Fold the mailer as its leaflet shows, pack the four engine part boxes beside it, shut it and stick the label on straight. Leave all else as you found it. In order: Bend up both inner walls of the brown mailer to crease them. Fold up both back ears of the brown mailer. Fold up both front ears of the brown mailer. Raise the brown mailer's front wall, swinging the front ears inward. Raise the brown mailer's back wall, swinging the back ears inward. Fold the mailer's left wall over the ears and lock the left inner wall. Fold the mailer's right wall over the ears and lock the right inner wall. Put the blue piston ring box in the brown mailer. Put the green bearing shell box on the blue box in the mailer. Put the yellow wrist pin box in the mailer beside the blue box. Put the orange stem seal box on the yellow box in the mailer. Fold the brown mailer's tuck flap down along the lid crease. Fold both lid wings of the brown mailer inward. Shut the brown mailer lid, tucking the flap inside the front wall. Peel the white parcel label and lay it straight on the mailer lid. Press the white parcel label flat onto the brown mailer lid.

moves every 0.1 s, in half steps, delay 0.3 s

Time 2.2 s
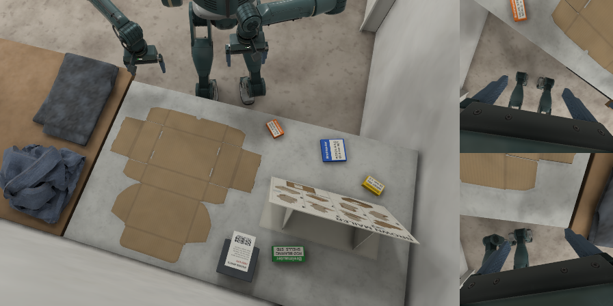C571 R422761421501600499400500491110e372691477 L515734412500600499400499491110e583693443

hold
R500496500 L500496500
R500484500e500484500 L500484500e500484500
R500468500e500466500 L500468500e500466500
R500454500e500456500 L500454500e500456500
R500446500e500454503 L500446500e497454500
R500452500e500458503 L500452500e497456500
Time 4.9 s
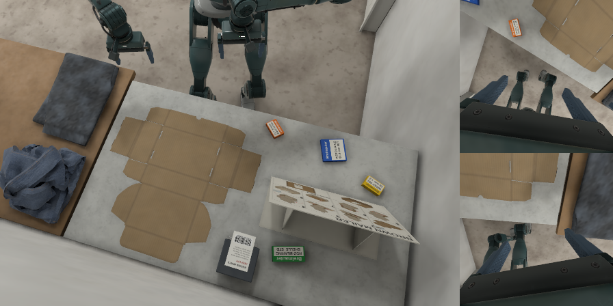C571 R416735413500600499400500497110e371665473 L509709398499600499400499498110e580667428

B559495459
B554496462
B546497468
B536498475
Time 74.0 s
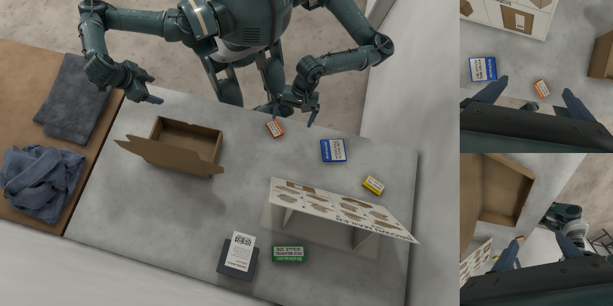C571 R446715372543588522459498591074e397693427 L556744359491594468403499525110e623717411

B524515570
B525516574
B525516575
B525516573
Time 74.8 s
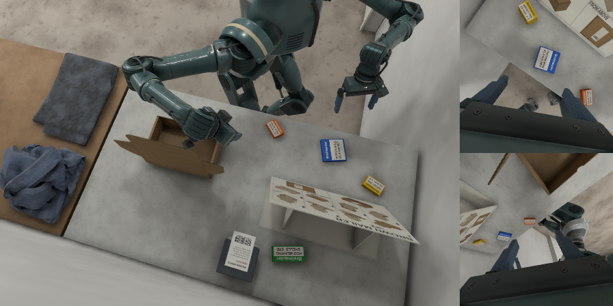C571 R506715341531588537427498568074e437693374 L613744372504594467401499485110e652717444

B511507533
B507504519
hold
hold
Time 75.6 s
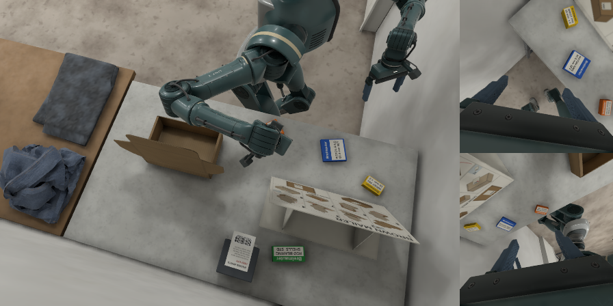C571 R535715335524588542416498554074e465692353 L634744385509594468405499468110e662717466

R516504469500526500500e501470506 L472518468500508500500
R533506437498550499500 L445534437498514499500
R533498414498560499500 L431538422498518499500
R529486406498560499500 L431534422498518499500
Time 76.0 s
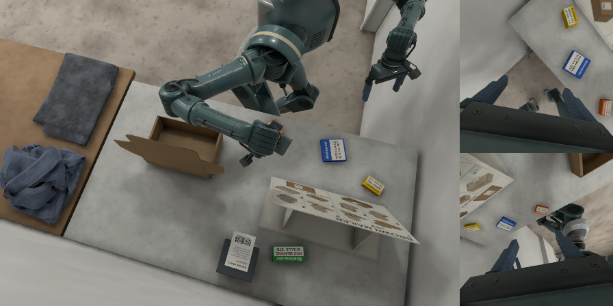C571 R536715335525588541417498556074e465693353 L634745384509594468405499468110e662717466

R524476400498560499500 L433536426498518499500
R519472396498558499500 L435542427496518499500
R513470394498556499500 L438552430496518499500
R509470393497554498500 L443560433498516499500
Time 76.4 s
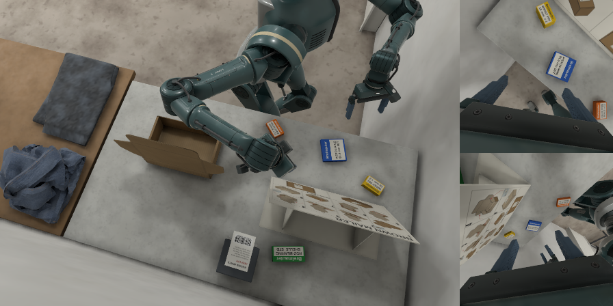C571 R542713316541588526449498586074e467686351 L619753368506594467402499481110e655719451

R507474392497548498500 L451564442498512499500
R504480392498536499500e539506449 L459562455497510500500
R503490394499520502500 L478540476
R502504396499508502500 L493514492
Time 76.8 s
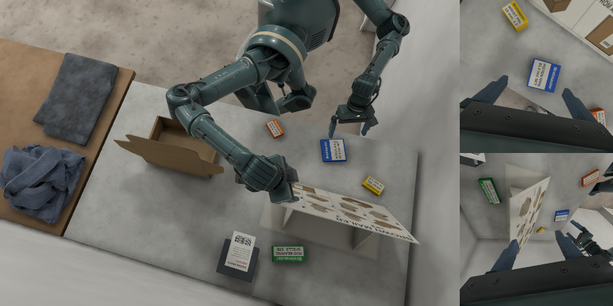C571 R545707293549587507487499599074e472683345 L606765353502594465400500493110e643723438

R502526403 L501500498500502500500
R500548412
R502568426500500500500 L500500500500500500500
R504584440
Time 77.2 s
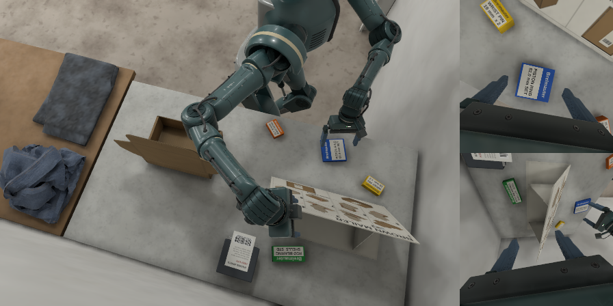C571 R545706270549587500500500600074e483685332 L602772348501593464400500497110e637727434

R503594457
R503598470
R503600480
R504602485
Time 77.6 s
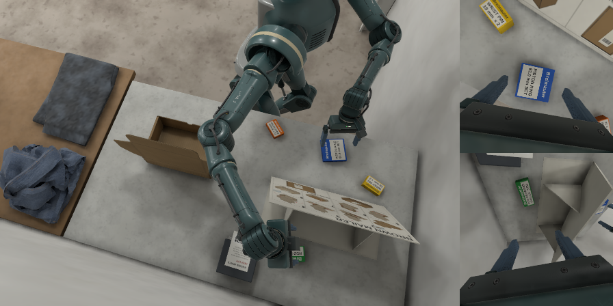C571 R545721255549587500500499600074e493692323 L602772348501593464400500497110e637727434

R503604492
R504604498
R506600502
R506596505
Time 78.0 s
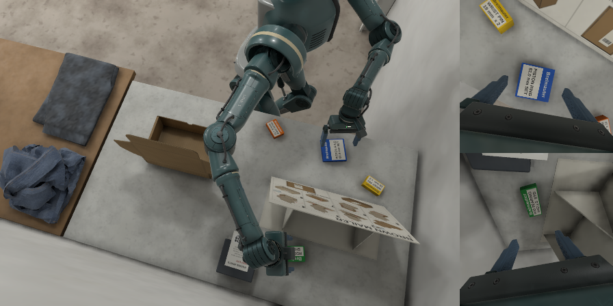C571 R546743251549587500500500600074e495694322 L602772348501593464400500497110e637727434

R505584506
R502566504
R502536504
R502512501
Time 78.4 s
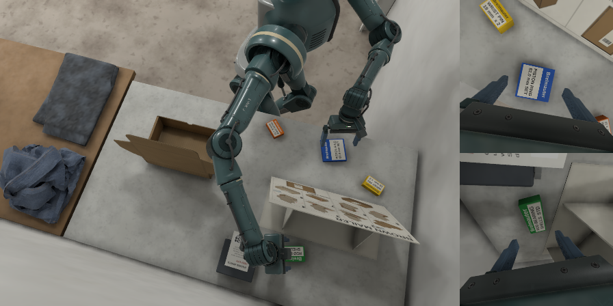C571 R547765251549587500501500600074e498698320 L602772348501593464400500497110e637727434

R500500500
hold
R500504500 L500506500
R502528501500498500500 L500532497
R502552501500498500497 L498560496500500500497e490520503
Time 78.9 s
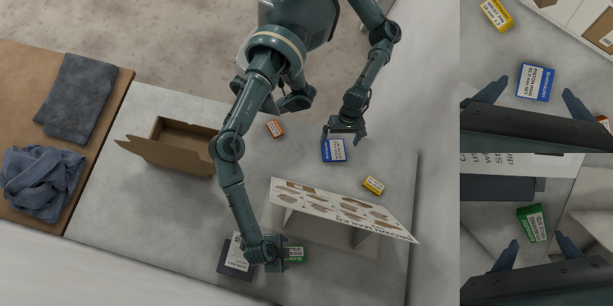C571 R548772251549587500501500600074e500701319 L602772348501593464400500497110e637727434

R501556498 L498564496
R501542498 L500550497
R500524500500500500497 L498528499500500500497
hold
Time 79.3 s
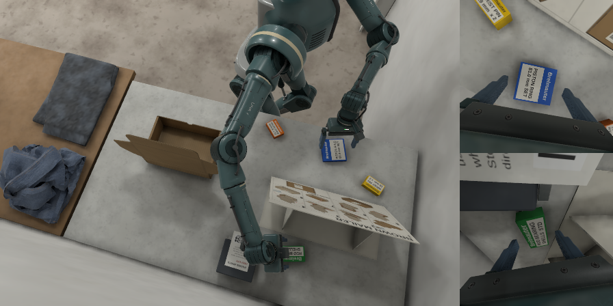C571 R548778252549587500500500600074e501703319 L602778348501593464400500497110e636729434

R500500500500500500497 L500500500500500500497
hold
R500500500500500500497 L500500500500500500497
R500500500 L500500500
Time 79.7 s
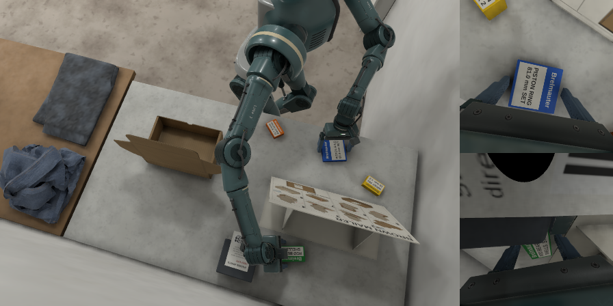C571 R548784251549587500500500600068e504707318 L602785347501594465400500497104e635732434

R500500500500500500497 L500500500500500500497
hold
R500500500500500500497 L500500500500500500497
hold
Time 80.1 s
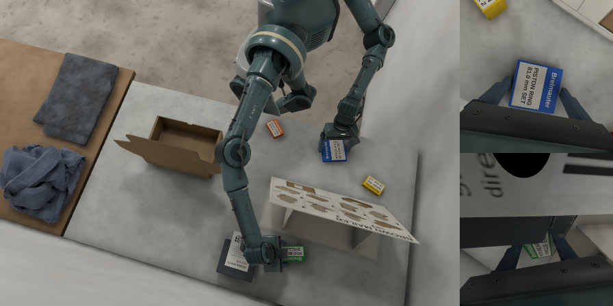C571 R548784251549587500500500600062e504707318 L602785347501593465400500497098e635732434

R500500500500500500497 L500500500500500500497
hold
R500500500500500500497 L500500500500500500497
hold
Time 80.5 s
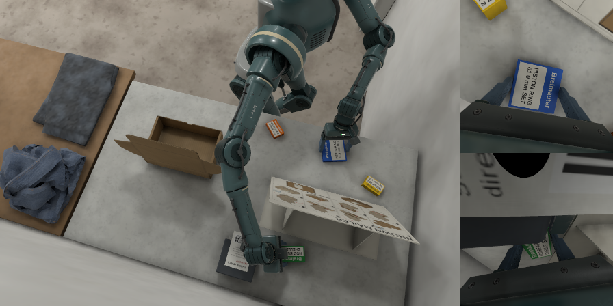C571 R548784251549587500500500600056e504707318 L602785347501593465400500497092e635732434

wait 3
R498470499 L500472500
R497436498 L503444502500498500500
R495408496 L516426515500490500500
R496398499 L533424533500482500500
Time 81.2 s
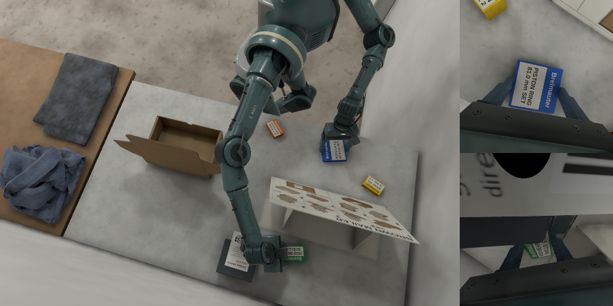C571 R548783251549587500500500600052e504707318 L602785348501594465400500497090e635732434

R497392498 L549438551500472500500e549478535
R496390499 L561454565500466500500e552486547
R497392500 L568466570500462500500e550492553
R496394502 L569470571500460500500
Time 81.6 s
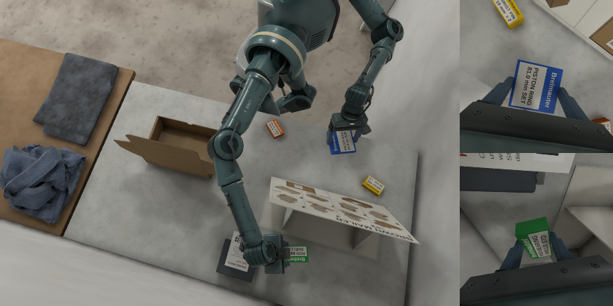C571 R547764251549587500500500600052e499699320 L607769352504593465401500488090e640727436

R498396503 L569472571500460500500
R498394503 L568470572500460500500
R498394509 L568470572502460501500
R499396514 L568470572503462500500
